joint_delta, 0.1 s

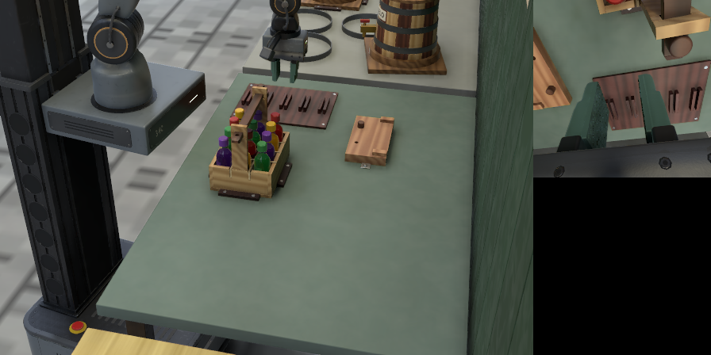R joints -21 15 118 0 47 -79, 423 136 195, 0 0 -100, -99 -16 0, 31. Torso joints 529. Base. Camera 1018 -1358 993, -33 76 -56, 92 39 -1

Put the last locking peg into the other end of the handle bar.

R488596412500491511500 B500500500
